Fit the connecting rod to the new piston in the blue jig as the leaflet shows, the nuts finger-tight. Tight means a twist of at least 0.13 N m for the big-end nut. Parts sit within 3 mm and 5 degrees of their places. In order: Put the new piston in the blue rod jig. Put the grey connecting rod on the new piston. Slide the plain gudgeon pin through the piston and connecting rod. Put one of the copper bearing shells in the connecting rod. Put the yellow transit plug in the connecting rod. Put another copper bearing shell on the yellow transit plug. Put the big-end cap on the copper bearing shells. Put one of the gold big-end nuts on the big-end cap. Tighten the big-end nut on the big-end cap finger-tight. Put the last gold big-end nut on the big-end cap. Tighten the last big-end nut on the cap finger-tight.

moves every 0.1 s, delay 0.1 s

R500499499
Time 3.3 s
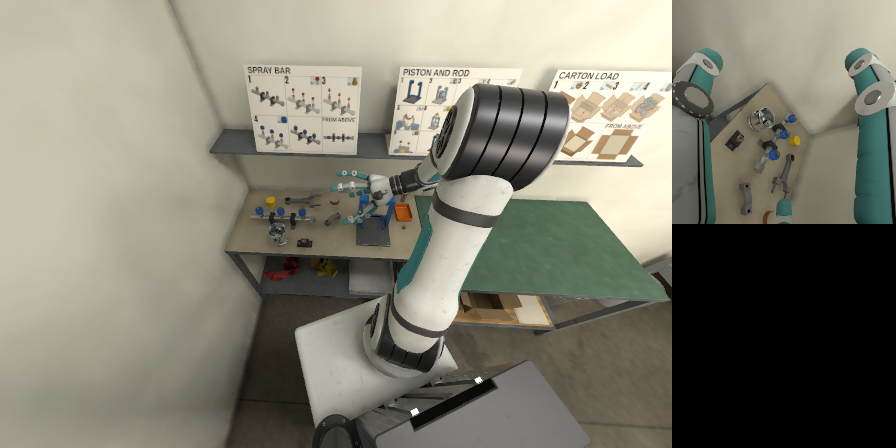C553 R508632377410543503504501600158t500410647i585472647m553573647r447573647l415472647e543534306

R492500512508498496500
R478502532520494490500
R466503543527489485500
R460503543527486482500
R456500538524484480500
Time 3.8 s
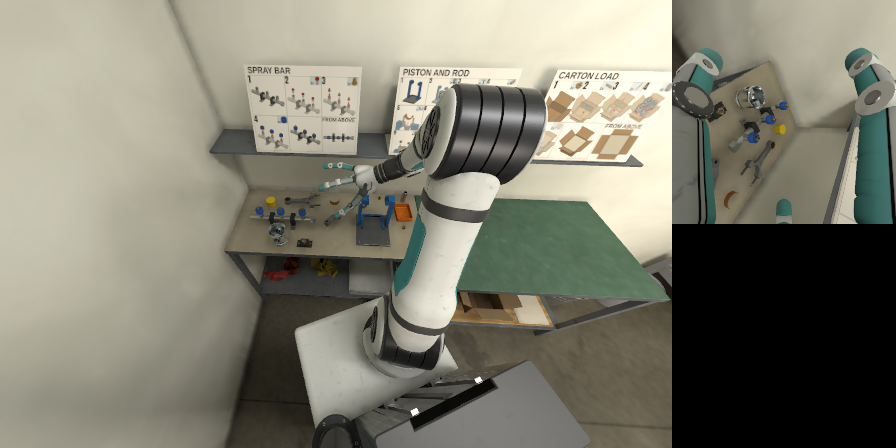C553 R496634393419558507486469594158t500410647i586472647m553573647r447573647l414472647e537534309

R453498533522481480500
R450494528521479479500
R448491525520479479500
R445487520519479479500
R443484516518479479500
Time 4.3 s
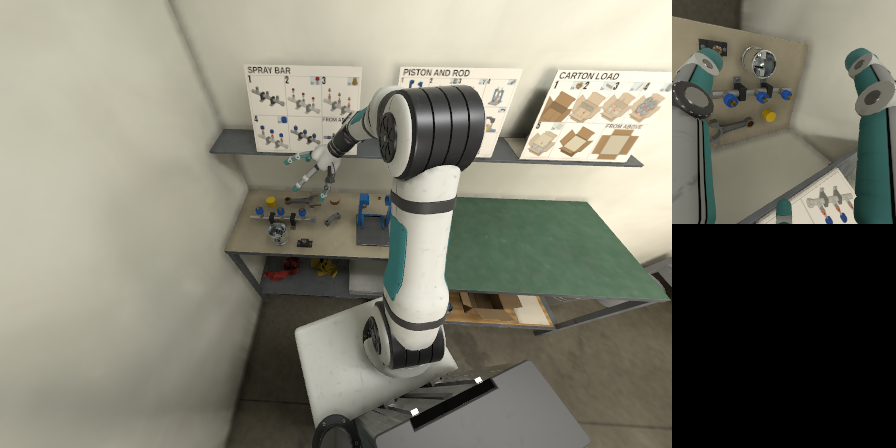C553 R472633407441580507443453567158t500410647i586472647m553573647r447573647l414472647e527536313

R443480512517479478500
R443476508517480477500
R444471504518483476500
R447467499518485476500
R453465491518488474500
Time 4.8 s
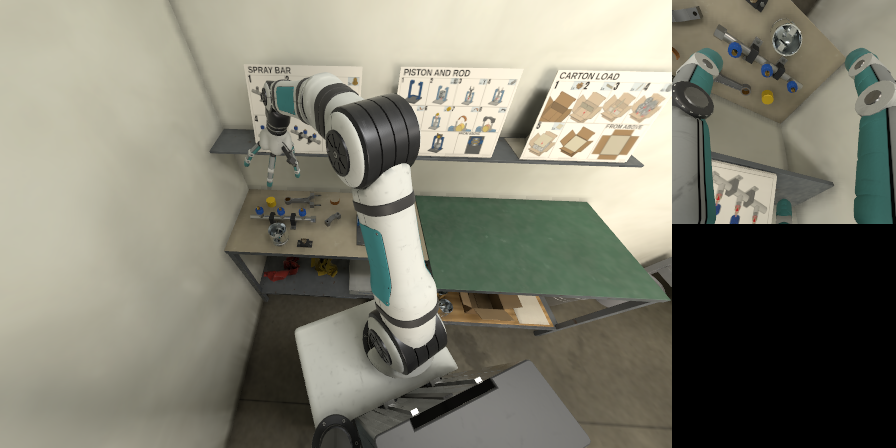C553 R440619412479595521406474523158t500410647i586472647m553573647r447573647l414472647e508541314

R460464484518492472500
R473472485514496479500
R490487492507499490500
R502497499
hold
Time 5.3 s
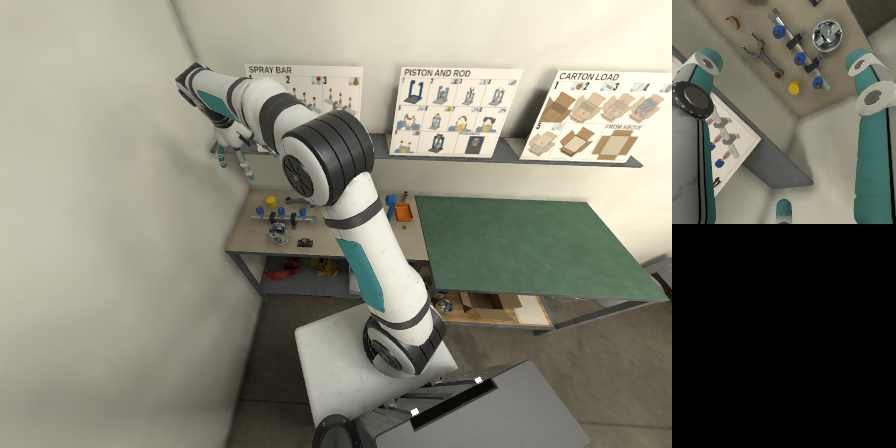C553 R428608408505592539401500513158t500410647i586472647m553573647r447573647l414472647e498544312

hold
hold
hold
R503499498
hold
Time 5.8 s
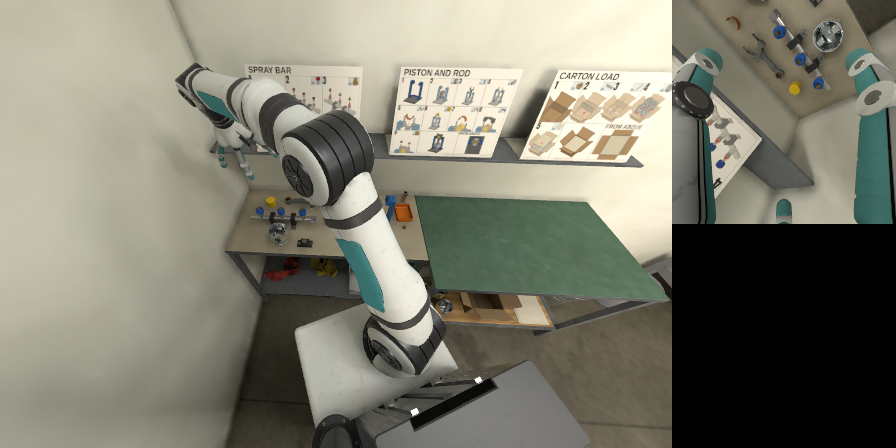C553 R428608408505592539401500513158t500410647i586472647m553573647r447573647l414472647e497544311

R503498498
hold
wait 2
Ri505498498l495498498
Ri514496493l486496493
Ri518494490l482494490
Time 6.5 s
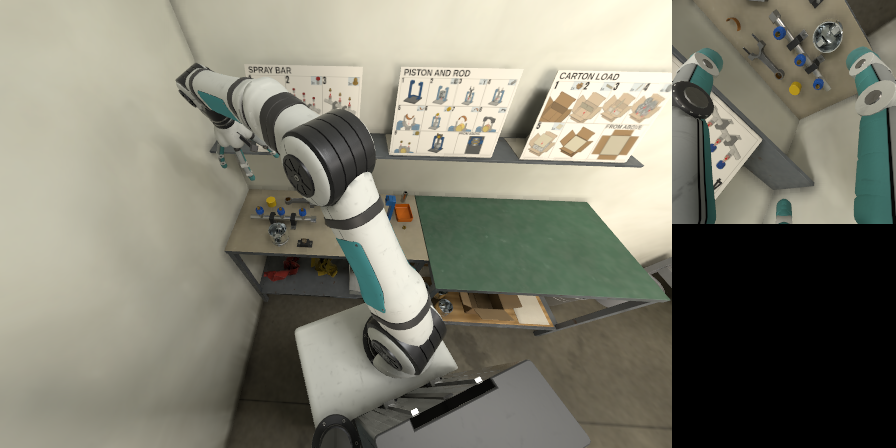C553 R428608408505592538401500513158t500410647i588471646m553573647r447573647l412471646e497544311

Ri521493486l479493486
Ri515495489l485495489
Ri509497492l491497492
hold
Ri502499498l498499498
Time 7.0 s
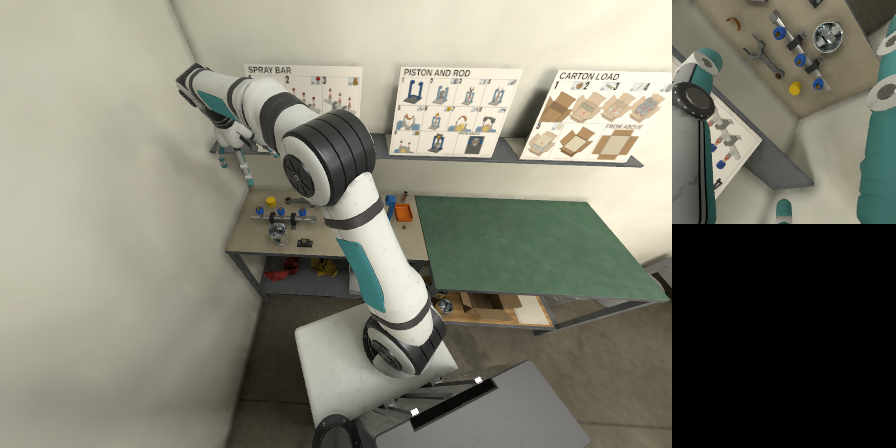C553 R428608408505592538401500513158t500410647i610464632m553573647r447573647l390464632e497544311

Ri504499496l496499496
R501501499i504499496l496499496
R501504499i502499498l498499498e498507502
R502508500i503499497l497499497e498511502
R502511500i502499498l498499498e499514501
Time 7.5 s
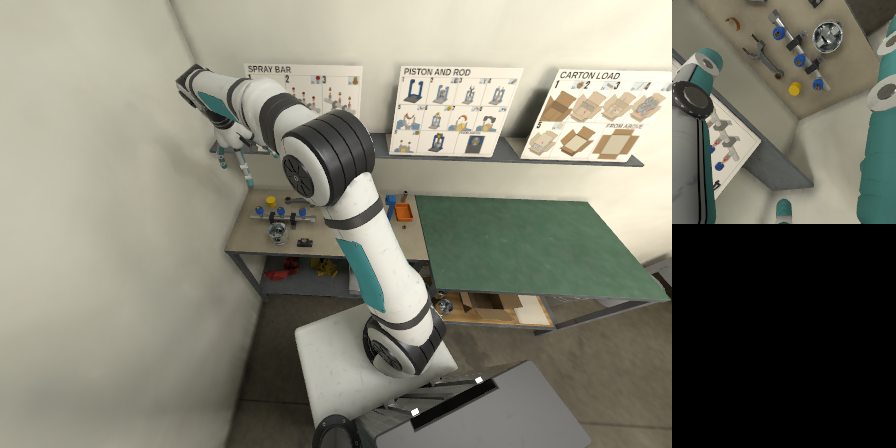C553 R428609408505592538401500513158t500410647i611464630m553573647r447573647l389464630e497543311

R502513499i501500499l499500499e499516501
R502516499e499520501
R502519499e498522501
R502522499e498523501
R501525499i502499498l498499498e498523501
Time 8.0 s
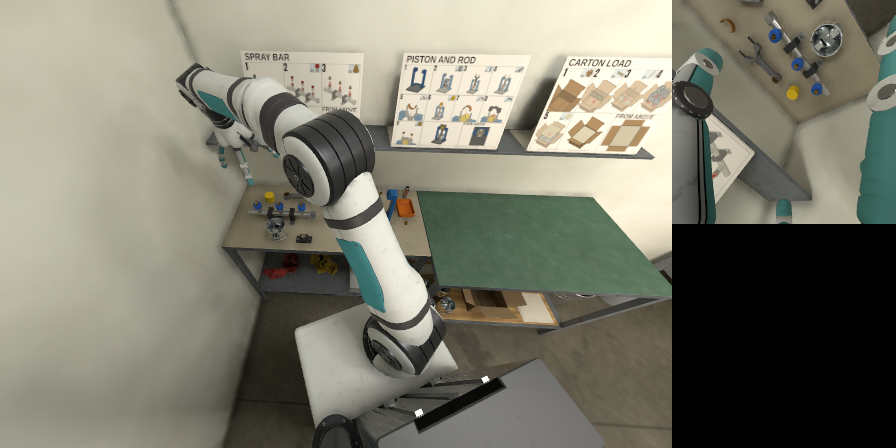C553 R428609408505592538401500513158t500410647i611464631m553573647r447573647l389464631e497544311

R501525499e498523502
R502523499e498523501
R502522499i501500499e499523501
R502521499e499523501
R502521499e498523501
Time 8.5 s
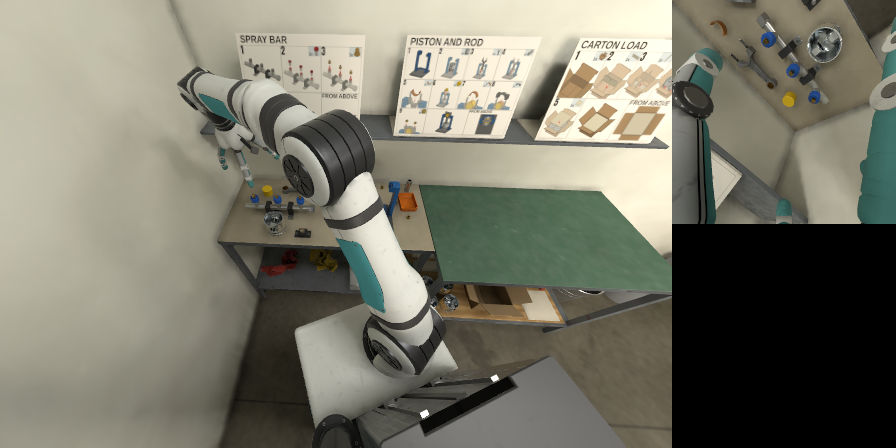C553 R428610408505592539401500513158t500410647i612464630m553573647r447573647l387463629e497544311

R502520499e498523501
R502520499e498523501
R501521499e498523501
R501520499e498523501
R501521499e498523501
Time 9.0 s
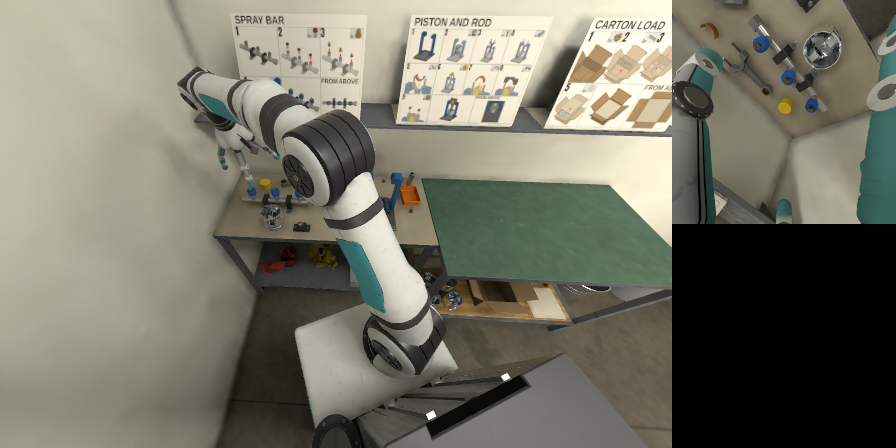C553 R428610408505592538401500513158t500410647i611464631m553573647r447573647l387463629e497543311

R502522500e499523501
R502521500e499523501
R502521499e499523501
R501520499e499523501
R501521499e498523501
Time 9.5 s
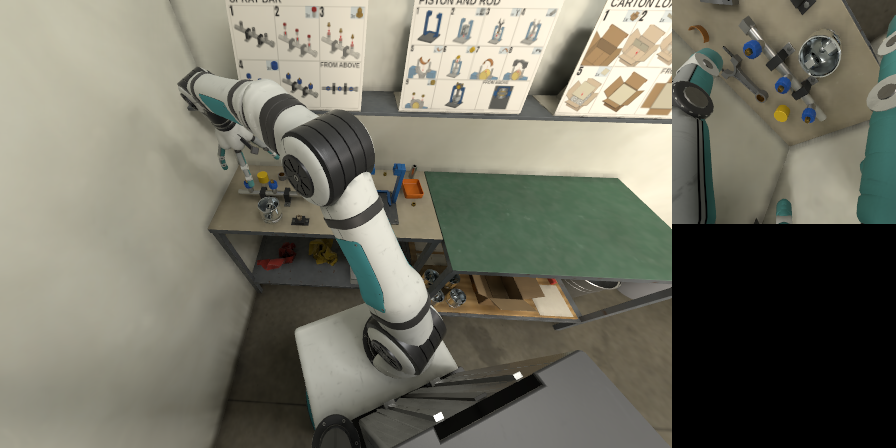C553 R428610408505592538401500513158t500410647i611464631m553573647r447573647l387463629e497544311

R502520499e499523501
R502521499e499523501
R502521499e499523501
R501520499e498523501
R501520500e498523501
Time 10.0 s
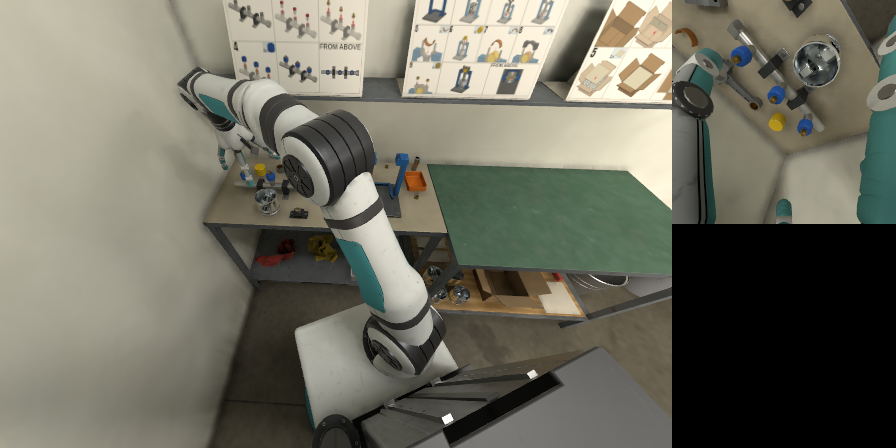C553 R428610408505592538401500513158t500410647i611464631m553573647r447573647l387463629e497544311

R501521500e498523501
R502522499e499523501
R502521499e499523501
R501520499e499523501
R501520499e498523501
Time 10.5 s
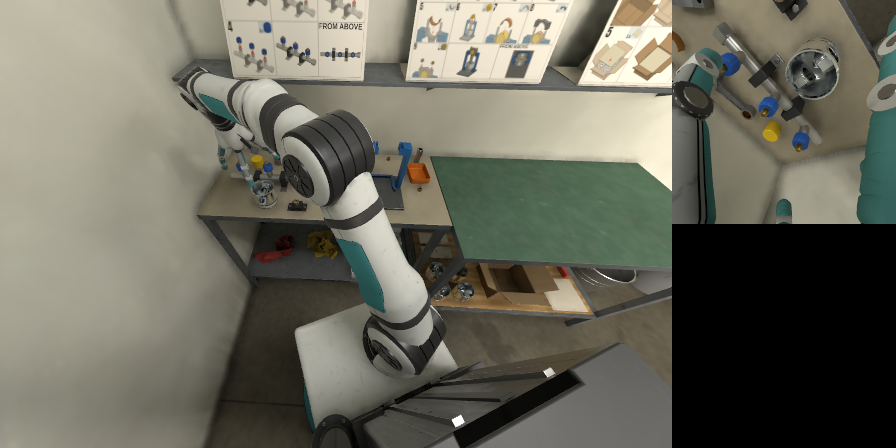C553 R428610408505592538401500513158t500410647i611464631m553573647r447573647l387463629e497544311

R501521499e499523501
R502521500e499523501
R502520500e499523501
R501521499e499523501
R501521499e498523501
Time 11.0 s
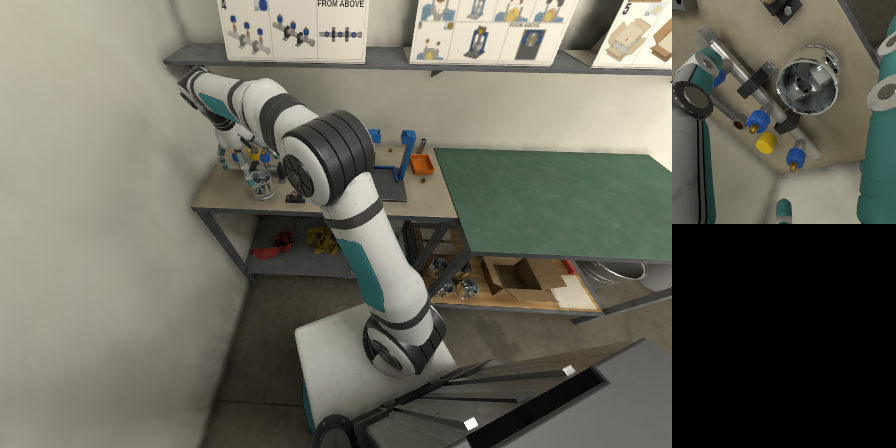C553 R428610408505592538401500513158t500410647i611464631m553573647r447573647l387463629e497544311

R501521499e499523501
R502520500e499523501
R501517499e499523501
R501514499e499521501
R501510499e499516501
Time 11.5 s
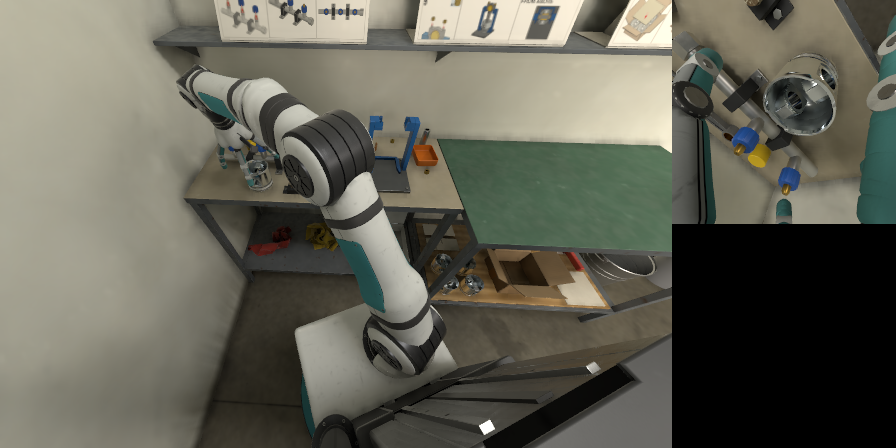C553 R428608408505592538401500513158t500410647i611464631m553573647r447573647l387463629e497544311

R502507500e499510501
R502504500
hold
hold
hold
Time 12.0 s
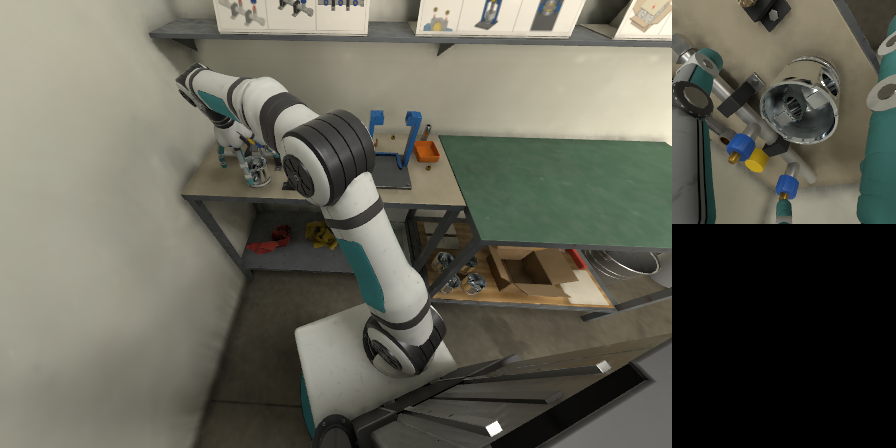C553 R428608408505592539401500513158t500410647i611464631m553573647r447573647l387463629e497544311

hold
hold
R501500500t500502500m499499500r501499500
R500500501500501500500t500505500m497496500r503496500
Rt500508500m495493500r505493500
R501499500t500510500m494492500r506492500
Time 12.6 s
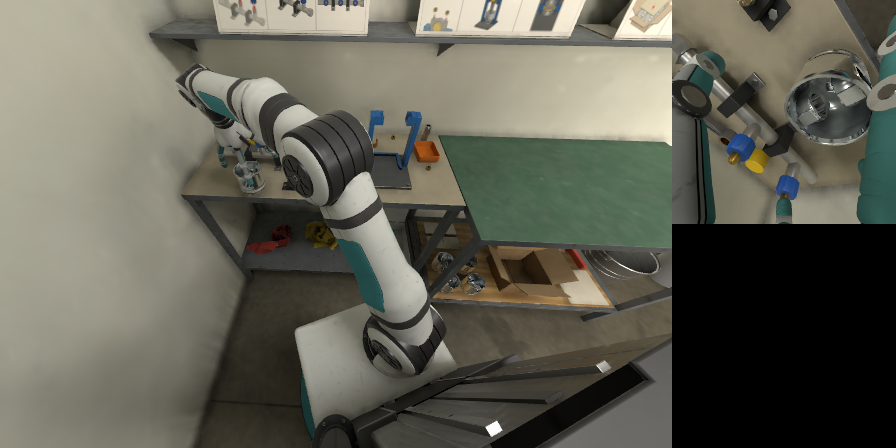C553 R428609408505592538401500514153t500415647i611464631m550568647r450568647l387463629e497544312

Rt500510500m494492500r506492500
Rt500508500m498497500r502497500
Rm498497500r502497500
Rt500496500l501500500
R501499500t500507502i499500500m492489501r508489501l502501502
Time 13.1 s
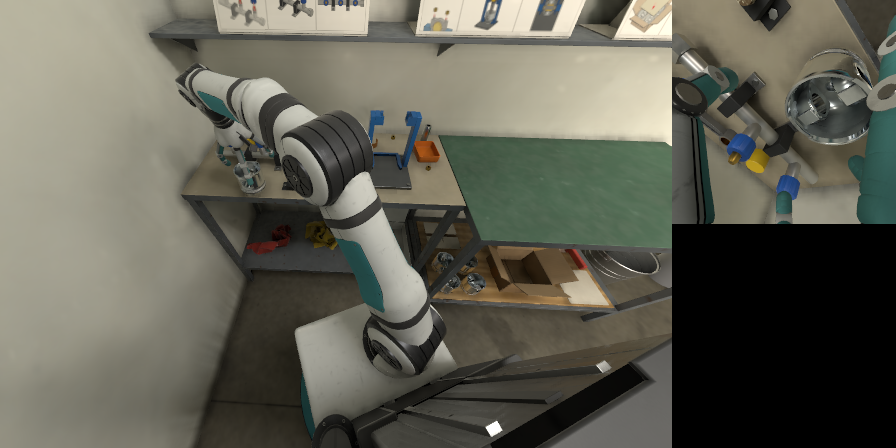C553 R428609408505592538401500514134t500425647i611464631m544561647r456561647l387463629e497544312

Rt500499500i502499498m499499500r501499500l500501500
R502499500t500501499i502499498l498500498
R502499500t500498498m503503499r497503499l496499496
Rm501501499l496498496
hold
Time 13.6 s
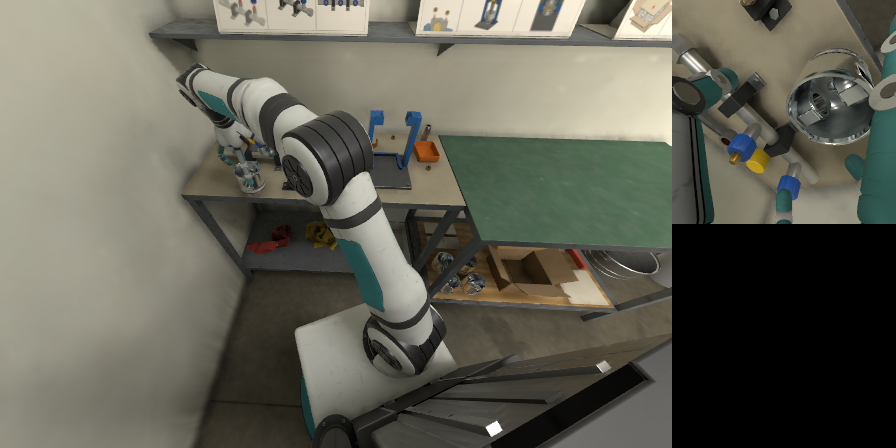C553 R428609409505592538401500514130t500427647i612463630m543559647r457559647l390465632e497544312

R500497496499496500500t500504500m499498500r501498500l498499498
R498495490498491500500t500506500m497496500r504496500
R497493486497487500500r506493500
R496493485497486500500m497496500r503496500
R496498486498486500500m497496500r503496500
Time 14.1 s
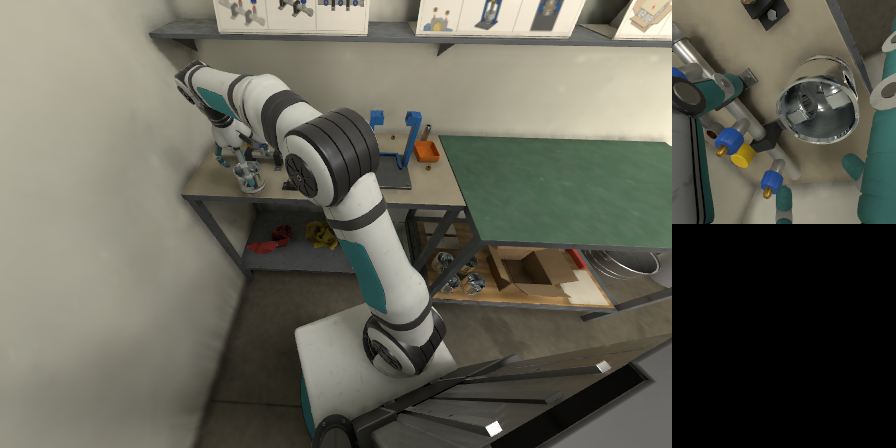C553 R427607404500594535400501497118t500432646i613463629m540555647r462553647l388464630e499542309

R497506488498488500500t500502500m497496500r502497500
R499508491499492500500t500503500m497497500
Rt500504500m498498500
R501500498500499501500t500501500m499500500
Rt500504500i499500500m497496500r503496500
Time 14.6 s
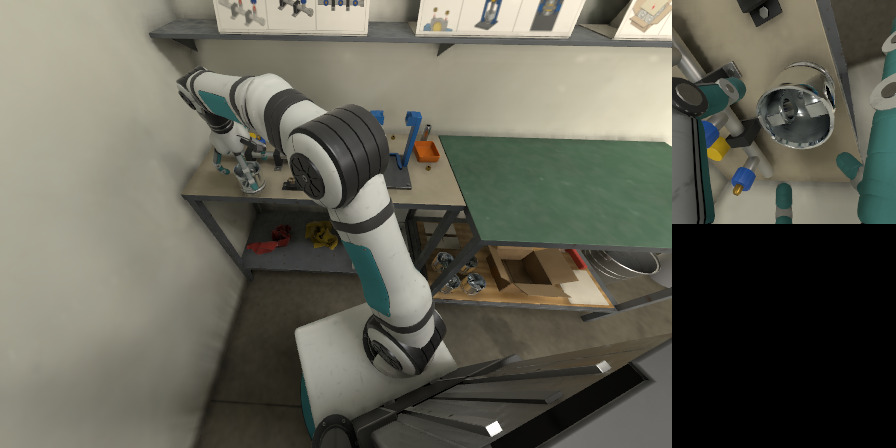C553 R425609400495594534401500485110t500436646i613463629m537551646r463551647l388464630e500540307

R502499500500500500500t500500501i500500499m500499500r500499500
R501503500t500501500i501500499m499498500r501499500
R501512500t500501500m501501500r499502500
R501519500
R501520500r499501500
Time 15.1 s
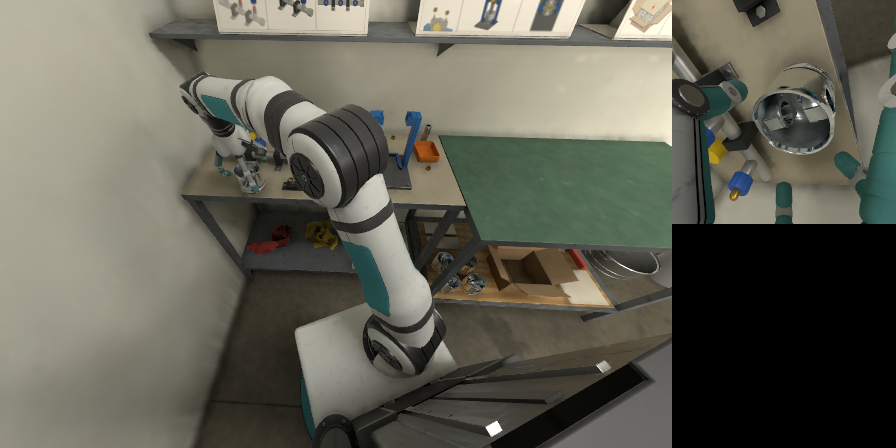C553 R425613400495594534401501485107t500438646i613463629m536549647r464549647l388464630e500541308

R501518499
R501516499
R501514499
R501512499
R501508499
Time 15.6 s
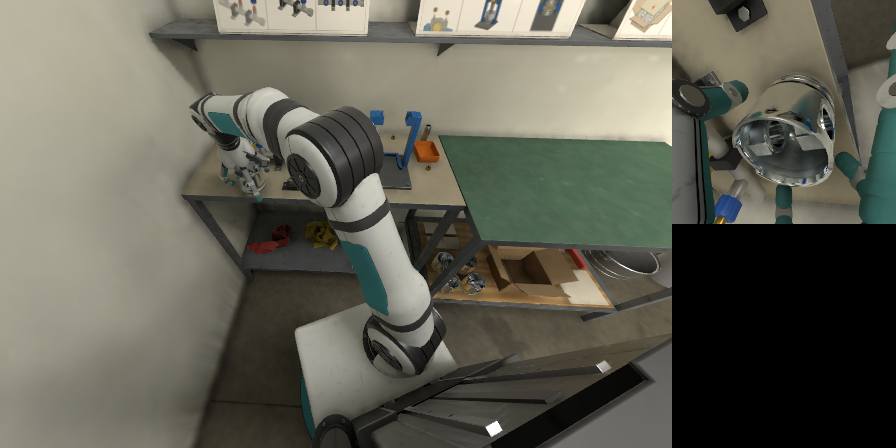C553 R425623400495594534401501485107t500438646i613463629m536550646r464550647l388464630e499542309

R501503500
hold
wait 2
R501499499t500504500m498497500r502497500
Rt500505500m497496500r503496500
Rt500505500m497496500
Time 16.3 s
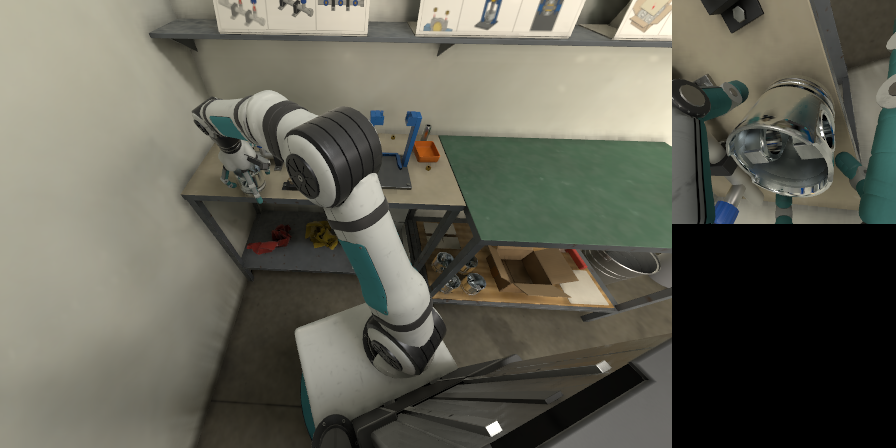C553 R425624400495594534401500485104t500440646i613463629m535549646r465549647l388464630e499542309

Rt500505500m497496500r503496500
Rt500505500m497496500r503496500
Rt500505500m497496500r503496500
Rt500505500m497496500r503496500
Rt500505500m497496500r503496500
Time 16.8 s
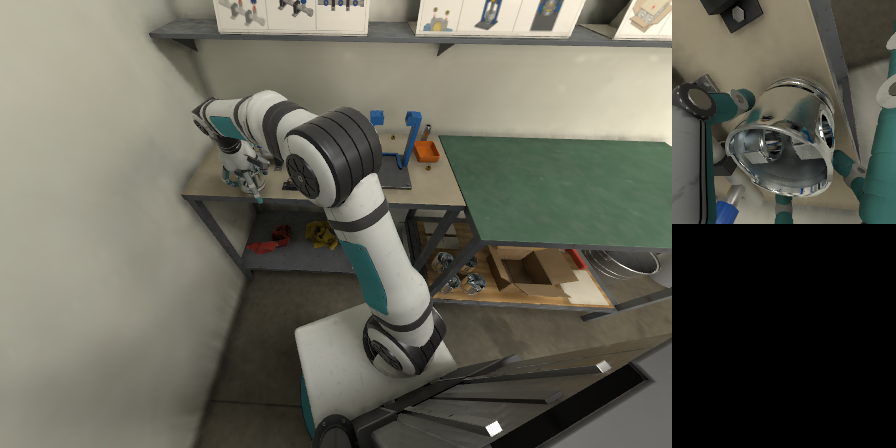C553 R425624400495594534401500485089t500448647i613463629m531542647r469543647l388464630e499542309

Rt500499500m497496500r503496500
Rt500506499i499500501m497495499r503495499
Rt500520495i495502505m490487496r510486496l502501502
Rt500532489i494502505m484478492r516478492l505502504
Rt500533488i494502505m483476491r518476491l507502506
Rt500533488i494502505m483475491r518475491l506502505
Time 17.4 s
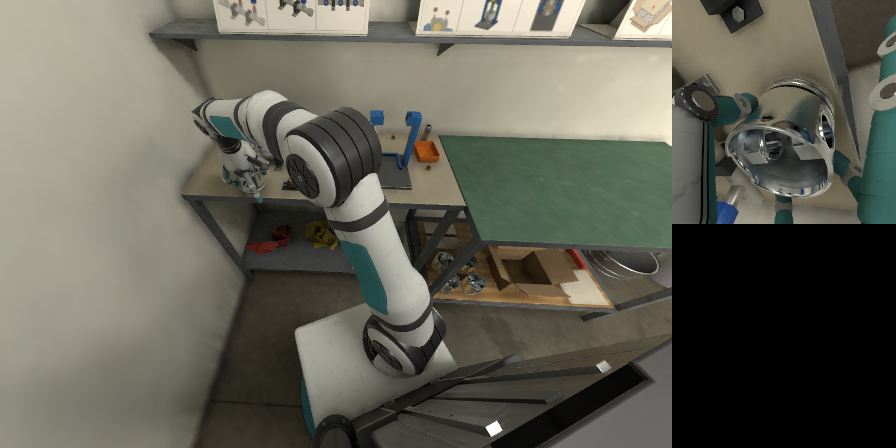C553 R425624400495594534401501485084t500451646i608465633m529541646r470541646l392465633e499542309

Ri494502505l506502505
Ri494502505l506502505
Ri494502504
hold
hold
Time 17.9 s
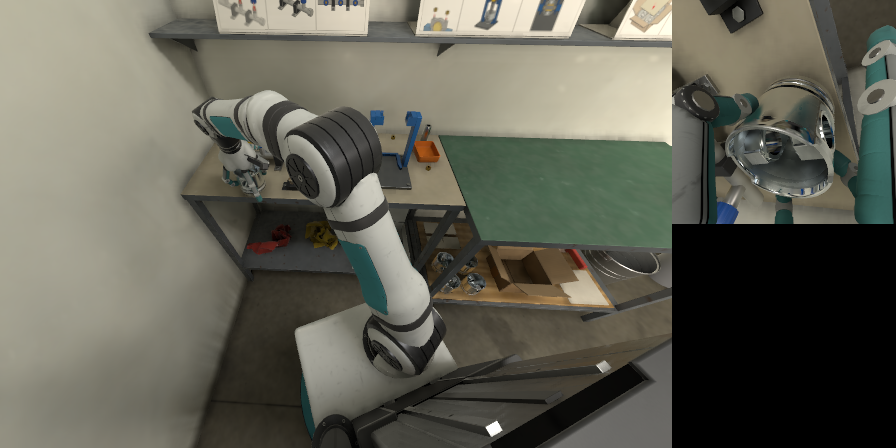C553 R425624400495594533401500485083t500451646i598468641m529541646r471541646l400468640e499542309

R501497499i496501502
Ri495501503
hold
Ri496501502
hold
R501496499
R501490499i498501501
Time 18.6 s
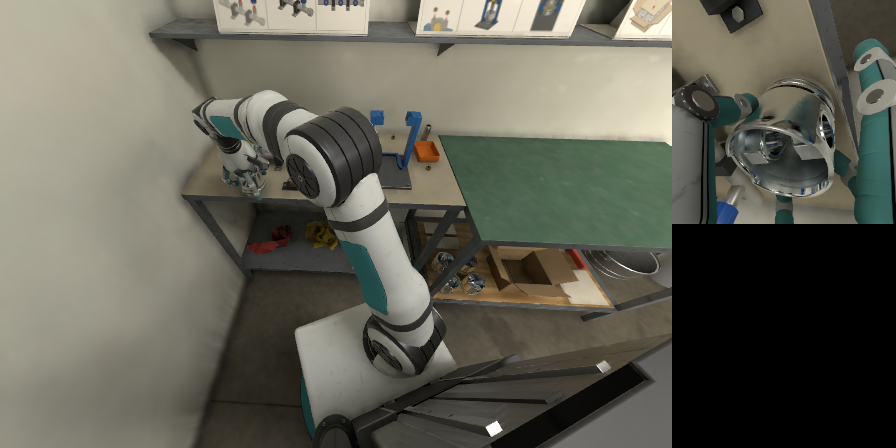C553 R425624400495594533401500485083t500451646i592470644m529540646r471541646l400468640e499542309

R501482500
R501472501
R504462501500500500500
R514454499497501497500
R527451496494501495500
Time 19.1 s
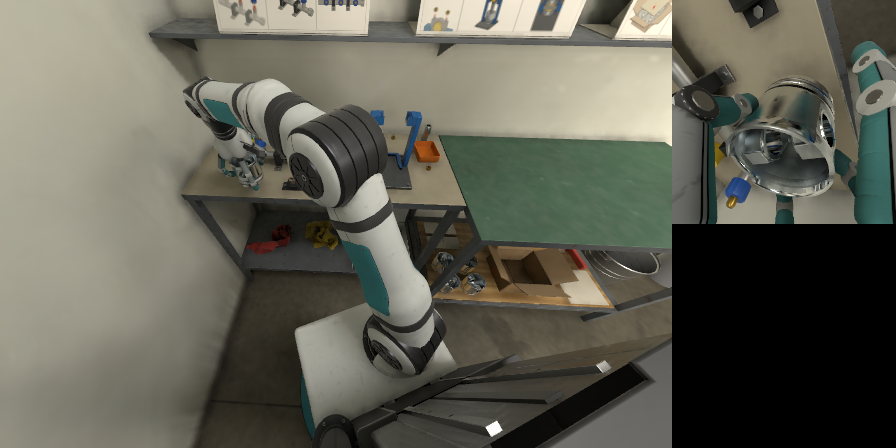C553 R427609400497595532401502485083t500451646i590471645m530540646r472541646l400468640e501541308

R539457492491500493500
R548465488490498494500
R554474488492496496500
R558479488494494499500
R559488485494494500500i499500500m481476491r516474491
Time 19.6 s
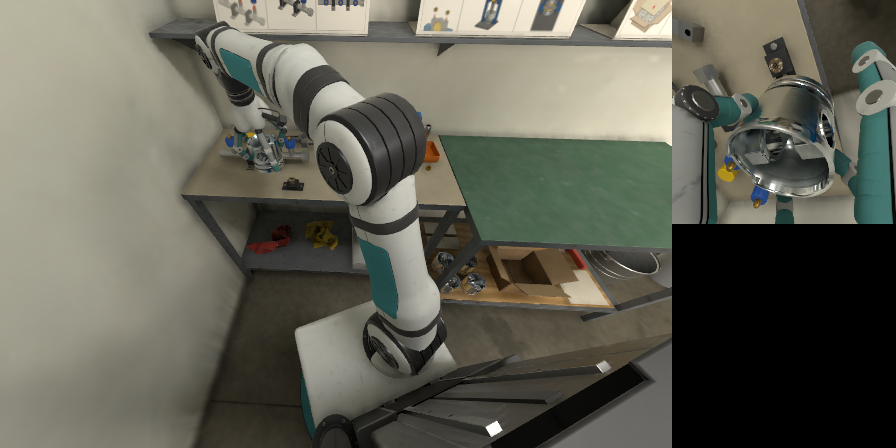C553 R452593395503598518402507479083t500451646i590471645m530540646r471541646l400468640e512534302

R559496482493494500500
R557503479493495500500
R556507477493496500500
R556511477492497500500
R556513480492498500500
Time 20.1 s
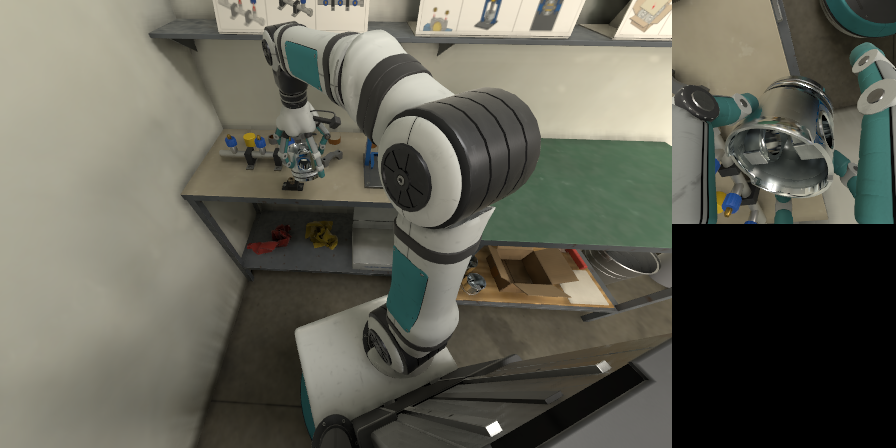C553 R482596384500600506405502470083t500451646i589471645m529541646r470540646l400468640e527529288

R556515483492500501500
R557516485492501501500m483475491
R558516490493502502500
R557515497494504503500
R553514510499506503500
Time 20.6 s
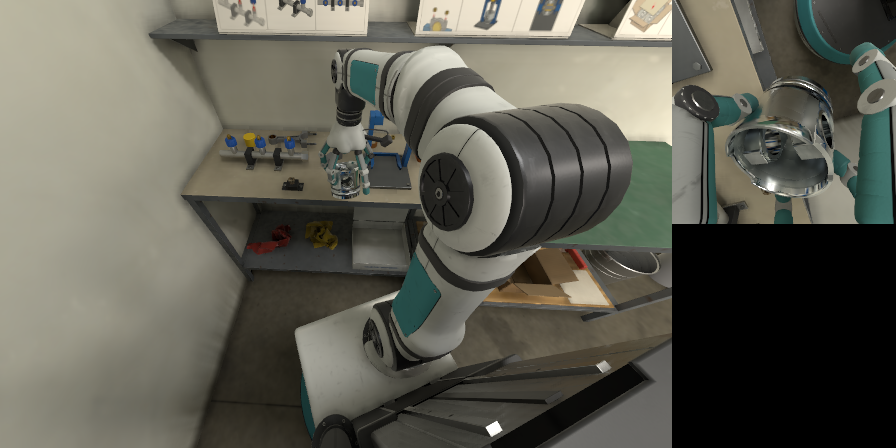C553 R512606377495600494404494473083t500451646i589471645m529540646r470540646l400468640e532528282

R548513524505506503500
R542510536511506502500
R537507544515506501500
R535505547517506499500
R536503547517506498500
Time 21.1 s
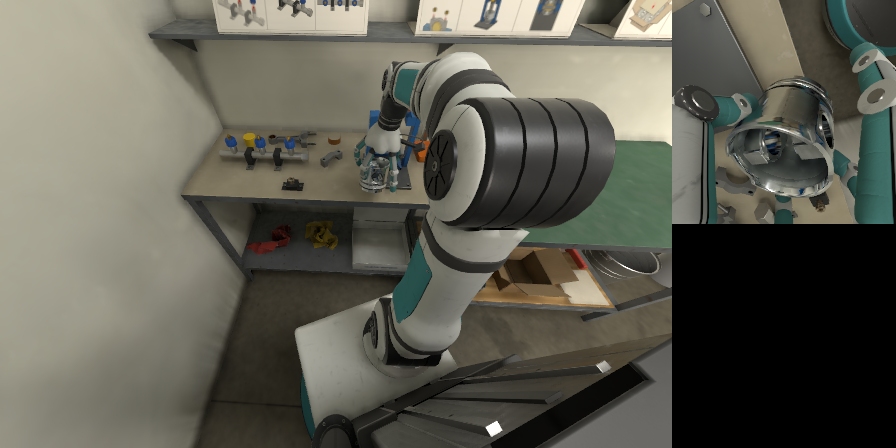C553 R534612397492599513402494482083t500451646i589471645m529540646r470540646l400468640e534529289

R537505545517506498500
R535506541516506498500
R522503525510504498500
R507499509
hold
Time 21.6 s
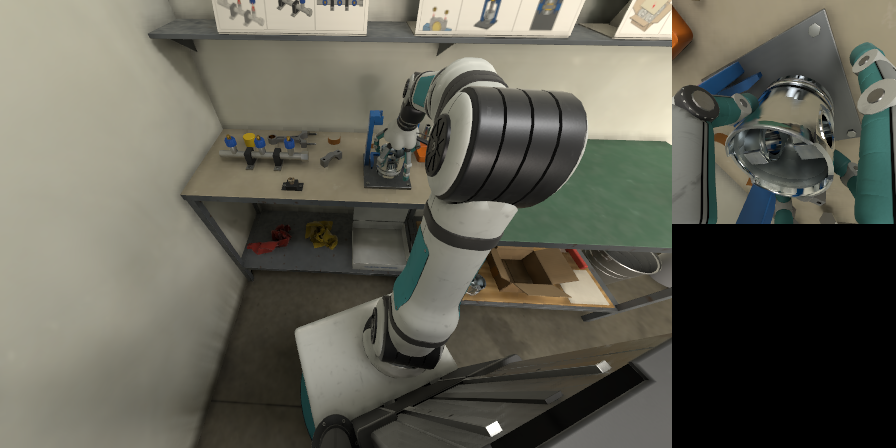C553 R548616413496594532401500489083t500451646i589471645m529540646r471540646l400468640e536530295

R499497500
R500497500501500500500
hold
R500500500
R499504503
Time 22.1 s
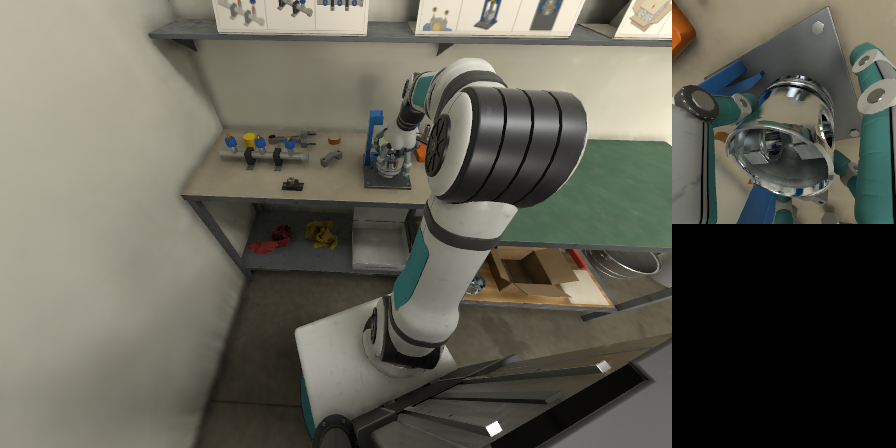C553 R548616414496594534401500489083t500451646i589471645m529540646r471540646l400468640e536530295

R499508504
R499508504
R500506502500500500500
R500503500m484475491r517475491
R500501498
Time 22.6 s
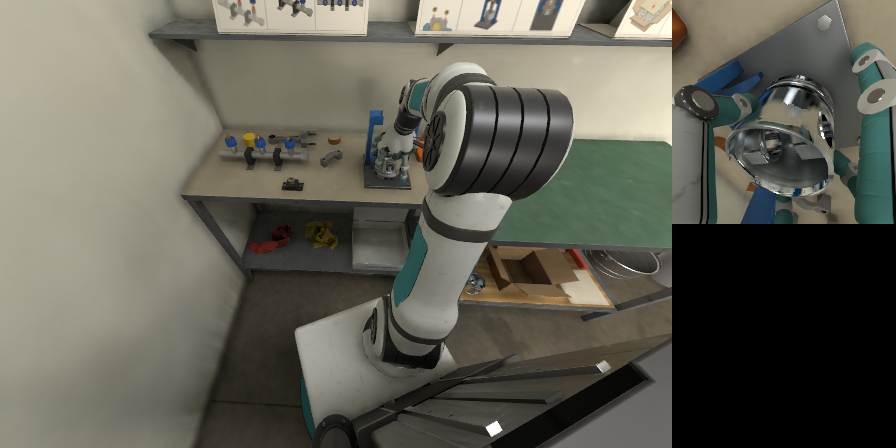C553 R547621416496594533401500489083t500451646i589471645m529540646r471540646l400468640e536531298

R500500498
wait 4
R500498499
hold
hold
R500500500t500517496m491487497r509487497
Rt500501500m500500501r500500501
Rt500499500m500501500r500501500
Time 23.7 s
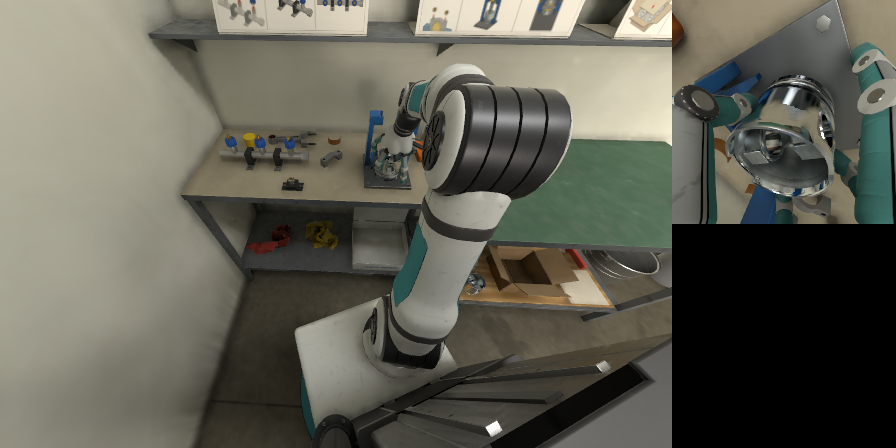C553 R547621416496594533401500489086t500449646i589471645m531541647r470542647l400468640e536531299

hold
Rt500500499m500500499r500500499
Rr499500500
Rt500496500i502500499m503503500r497504500l499500499
Rt500491500i512496493m505507500r494507500l493498495
Rt500489501i516495491m506509500r494508500l492497494
Rt500493501i515495490m504506500r496505500l492497493
